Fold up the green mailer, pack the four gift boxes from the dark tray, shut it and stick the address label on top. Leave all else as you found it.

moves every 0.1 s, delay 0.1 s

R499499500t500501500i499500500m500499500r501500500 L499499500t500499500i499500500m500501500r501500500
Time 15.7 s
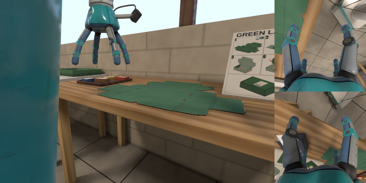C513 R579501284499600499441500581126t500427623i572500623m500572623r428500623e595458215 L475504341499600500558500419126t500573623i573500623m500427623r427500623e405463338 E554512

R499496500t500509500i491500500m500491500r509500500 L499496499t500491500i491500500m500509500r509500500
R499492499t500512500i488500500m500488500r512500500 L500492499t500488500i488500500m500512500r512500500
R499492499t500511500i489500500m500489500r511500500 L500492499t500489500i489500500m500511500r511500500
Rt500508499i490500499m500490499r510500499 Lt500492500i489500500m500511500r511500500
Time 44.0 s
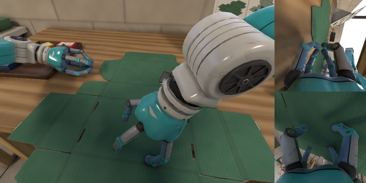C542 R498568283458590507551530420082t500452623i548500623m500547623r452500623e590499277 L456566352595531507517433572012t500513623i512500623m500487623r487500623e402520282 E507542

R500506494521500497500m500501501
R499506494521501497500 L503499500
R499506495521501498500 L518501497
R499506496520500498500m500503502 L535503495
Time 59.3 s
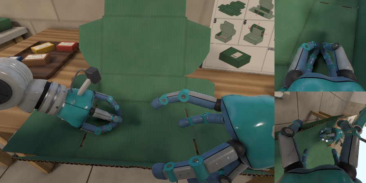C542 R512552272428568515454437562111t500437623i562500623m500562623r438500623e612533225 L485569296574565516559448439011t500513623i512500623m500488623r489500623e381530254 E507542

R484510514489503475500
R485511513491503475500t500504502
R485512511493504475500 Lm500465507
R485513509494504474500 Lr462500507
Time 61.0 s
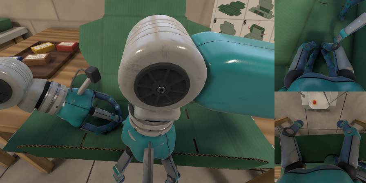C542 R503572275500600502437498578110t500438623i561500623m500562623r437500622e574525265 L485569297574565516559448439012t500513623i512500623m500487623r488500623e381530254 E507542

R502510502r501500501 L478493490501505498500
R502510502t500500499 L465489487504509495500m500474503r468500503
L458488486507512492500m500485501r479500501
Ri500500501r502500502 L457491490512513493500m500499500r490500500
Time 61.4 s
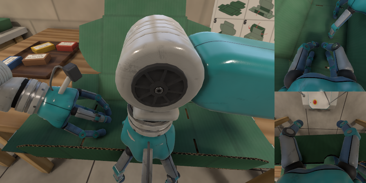C542 R503572275500600502437499578111t500438623i560500623m500562623r438500623e574525265 L477565293578561513551448432037t500513623i512500623m500462629r466500629e372522252 E507542

Ri501500500 L459494496517514496500m500523497r501500500e474472481
Rt500500501 L461497498520515497500m500528495r513500499e484492466
L459497498523516497500m500525494r521500497e491505456
R502510502m500499501 L459498496524516498500r524500495e493504459
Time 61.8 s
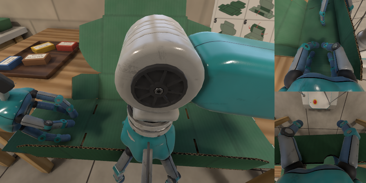C542 R503572275501600502437499578110t500438623i561500624m500562623r438500623e573525265 L460562290585552509532463413026t500513623i512500623m500473628r460500629e360511243 E507542

L465499493524515499500r519500495
L473499490523514500500r512500496
L481500487520511501500
L487501485518509501500r503500499
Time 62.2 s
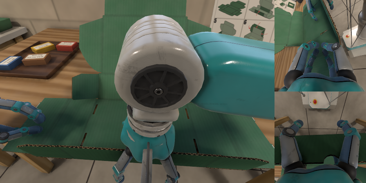C542 R503572275501600503437499578110t500438623i562500623m500562623r438500623e573525265 L444562287588547508511497401013t500513623i512500623m500487623r484500624e357511228 E507542

Rm500499500 L491500484517508502500
L492500483516508502500
L492501483516508502500
L494501483516507502500
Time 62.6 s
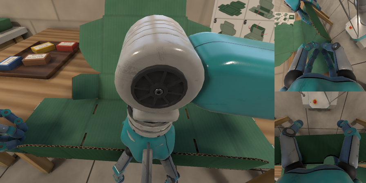C542 R503572275501600503438498578110t500438623i562500623m500562623r438500623e573525265 L439562279588547510498523403013t500513623i512500623m500487623r487500623e356510218 E507542

L496500483516507503500
Ri500500499 L500500483517507503500
Rr503500501 L509501482516506503500
L520502486515505504500
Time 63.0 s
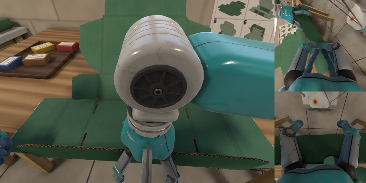C542 R503572275501600503437499578110t500438623i561500623m500562623r438500623e573525265 L437562272587548513487547412013t500513623i512500623m500487623r487500623e357509208 E507542

L531502496512504505500
L534500511507504505500
L525499528502505507500
Ri500500501 L516498537499507509500
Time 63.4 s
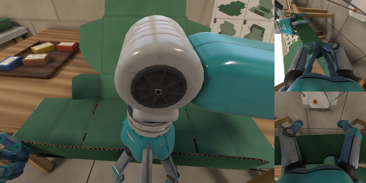C542 R503572275501600503437498578110t500438623i562500622m500562623r438500623e573525266 L449563270585551516478560423012t500513623i512500623m500487623r487500623e359513210 E507542

L513498536499510511500
L516498530499513512500
L520498524499514512500
Rm500498501 L523498519499515510500m500498501
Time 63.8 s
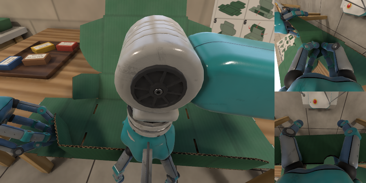C542 R503572275501600503438498578111t500438623i562500623m500562623r438500623e574525265 L456563283577563503458555428011t500513623i512500623m500488623r487500623e362518233 E507542

L526499514500516509500
L529499508500517507500
L530499502500517504500
L531499495500516502500i501500500
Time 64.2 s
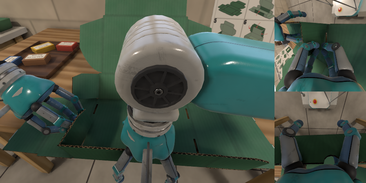C542 R503572275501600503438498578111t500438623i562500623m500562623r438500623e574525265 L467563289567573486435548441012t500513623i512500623m500487623r487500623e372522254 E507542

L530499488500513501500m500501500
L523499487500509500500
L512500492
Rr504500502
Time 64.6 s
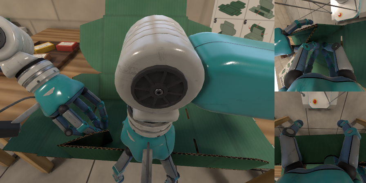C542 R503572275501600503438498578111t500438623i562500623m500562623r438500623e573525265 L479563284561575473424547456012t500513623i512500623m500487623r487500623e382525263 E507542

L500499500500500500500i502500500
hold
L493498504500496498500t500506500i509500501m500493500r494500500
R502512501i499500500 L478494513498487494500t500515500i520500500m500485500r485500500
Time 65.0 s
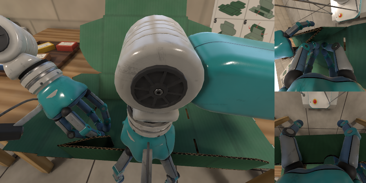C542 R503572275501600503438498578110t500438623i562500623m500562623r438500623e573525265 L479563283561575473423547457012t500513623i512500622m500488623r487500623e383525264 E507542

R502514501 L464487515497480491500t500522500i531500499m500477500r477500500
L459477509498478488500t500526500i538500496m500473500r473500500
Rm500498500 L459473499499480486500t500518500i531500496
L457480490499483487500i514500499
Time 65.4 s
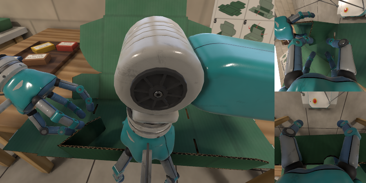C542 R503572275501600504438498578110t500438623i561500623m500562623r438500623e573525265 L467557288575565488443554438053t500534623i539500622m500468624r468500623e370521250 E507542

L454490483500486488500i497500502
L454498478500489489500i491500503
Rm500497501 L454504474501491490500e493487432
L456509473501491490500i495500501
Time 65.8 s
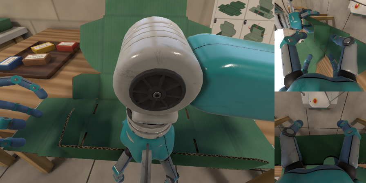C542 R503572276501600504438498578111t500438623i561500623m500562623r438500623e573525265 L447551282586551505469561427074t500544623i549500622m500456623r456500623e357511224 E507542

L460515471501491491500
L466523469501492493500
Rr505500501 L474530470501493493500
L483538476500494492500
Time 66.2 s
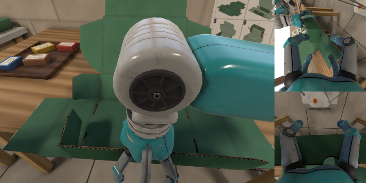C542 R503573276501600504438498578110t500438623i561500623m500562623r438500623e573525265 L429558270590539518487565426074t500544623i544500623m500456623r456500623e361510197 E507542

Rr505500502 L492545484499495492500
L503549493499496492500
L511547502499497492500
Rr506500502 L516540511498497493500e521532520
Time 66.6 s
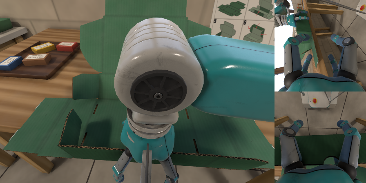C542 R503573276501600504438498578110t500438623i561500623m500562623r438500623e573525265 L425577262593527526502566425074t500544623i544500623m500456623r456500623e372521189 E507542

Ri501500501m500497502 L516525519498498495500
L514502525
L512481524
Ri499500500r506500503 L508464514
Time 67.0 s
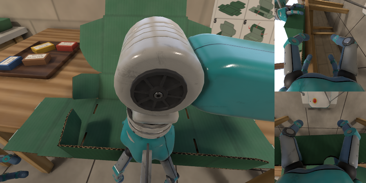C542 R503572275501600504438497578110t500438623i563500624m500562623r438500623e574525265 L432587269594520528509564424074t500544623i544500623m500456623r456500623e379531197 E507542

L506455505500502500500
Ri499500499m500497501 L507452501500506500500
Rr507500502 L508456503502510500500e479483510
L507467508508515501500e483491522
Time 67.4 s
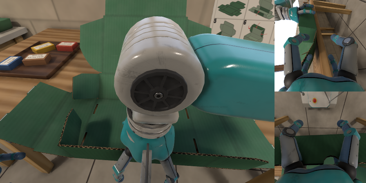C542 R503572276501600504438497578110t500438623i562500624m500562624r438500623e573525265 L436569272595521524505564424074t500544623i544500623m500457623r456500623e372525196 E507542

L504480510511515501500e491500525
L502491507507509500500m500498500e497502515
Lm500497500
hold
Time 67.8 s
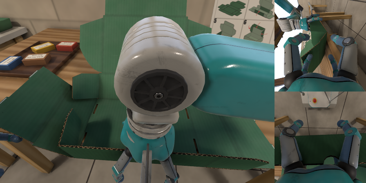C542 R503572275501600504438497578110t500438623i562500623m500562623r438500623e573525265 L437560274598520509491573432073t500544623i544500623m500458623r456500623e367523204 E507542

hold
Rm500497500 Lm500496500
hold
L501500502
L501500503
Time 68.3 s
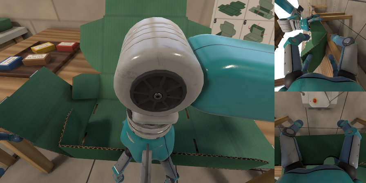C542 R503573276501600504438498578110t500438623i562500623m500562623r438500623e573525265 L438560274598520509491573432074t500544623i544500623m500456623r456500623e368523205 E507542

Rr508500502
Rm500496501
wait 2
L501498506506506500500
Ri499500501m500496502r508500503 L501496513514515501500
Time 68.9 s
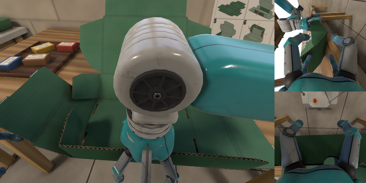C542 R503573276501600504438498578111t500438623i562500623m500562623r438500623e573525265 L438560275598520509491573432075t500544623i544500623m500456623r456500623e368523205 E507542

L506495525514517501500
L513496535510513501500
L520498537501506501500
L524501532491499501500m500498501
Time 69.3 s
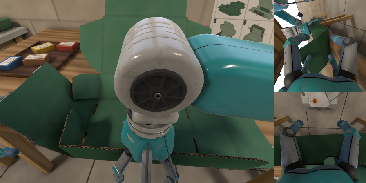C542 R503572276501600504438497578110t500438623i561500624m500562623r438500623e573525265 L441559284598520492478584450075t500544623i544500623m500455623r456500623e369528221 E507542

Rm500496501 L525502524485494502500
Rr509500502 L526501518484493503500
Ri500500499 L529497514489494506500e502500516
L533492511495497508500e500497519
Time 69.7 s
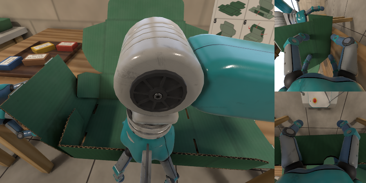C542 R503573276501600504438497578110t500438623i561500624m500562623r438500623e573525265 L451559294597522493479573434075t500544623i544500623m500455624r456500623e374531232 E507542

L531489507499499511500
Ri501500500 L526488504500500515500m500501500
L520489501500500518500m500501499
L516491501501500519500m500501499
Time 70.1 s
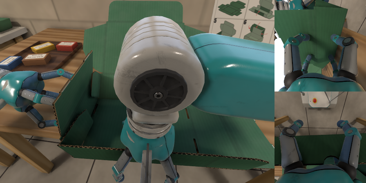C542 R503572276501600504438497578110t500438623i561500623m500562623r438500623e573525265 L464555297593537494470566431076t500544623i543500623m500455624r456500623e373528241 E507542

L513494500501500518500
L511495501501499518500i504500501
L509497501500499519500
L508499501500500519500i505500501
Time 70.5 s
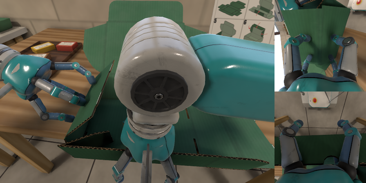C542 R503572276501600505438497578111t500438623i562500623m500562623r438500623e574525265 L469553297580560495453557432075t500544623i541500622m500456623r456500623e371520253 E507542

Rr510500503 L507500501501500519500i505500501
Rm500495501 L507501501501499519500i506500501
Ri499500501 L506502500500499519500
L505503500500500519500
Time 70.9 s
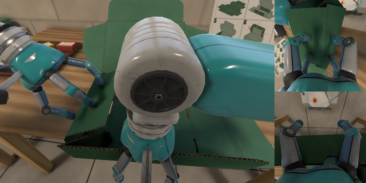C542 R503572276501600505438497578110t500438623i562500623m500562623r438500623e574525265 L471552297560580497440543433075t500544623i543500622m500456623r456500623e375516265 E507542

Rr510500502 L505505501501500520500i504500502
Ri498500500 L505506501501500520500
L503505501500500514500m500500501
hold
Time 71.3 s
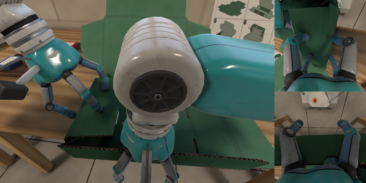C542 R503572276501600505438497578111t500438623i562500624m500562623r438500623e573525265 L473553297537593498430526434075t500544623i546500623m500456623r456500623e384514277 E507542

L499502500
Li499500500
Li498500499
hold
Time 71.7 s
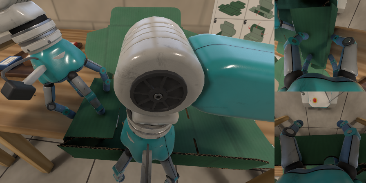C542 R503572276501600504438497578111t500438623i561500623m500562623r438500623e573525265 L473554297532595499429523433075t500544623i548500624m500456623r456500623e386514278 E507542

R503512502492500501500 Li497500499
R503510503488500501500i501500500r511500503 Li497500499
R503509504486500502500
R503509504485500502500 L499502501499500501500i498500500
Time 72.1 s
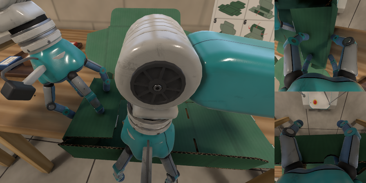C542 R503572276501600500438501578111t500438623i561500623m500562623r438500623e573524266 L473554297532595499429523433075t500544623i545500623m500456623r456500623e386514278 E507542

R503509504485500502500m500494502
R503510504485500502500
R502510504485501502500 L500503501
R502510504485501502500i499500500
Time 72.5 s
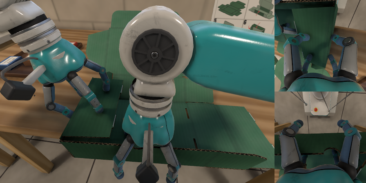C542 R503570276500599486437510577111t500438623i562500623m500562623r438500623e573524267 L473554297532595499429523433075t500544623i544500623m500456623r456500623e386514278 E507542

R503511503488500501500 Lm500499500
Rr511500502
R502514502493501501500i498500501m500493502
hold
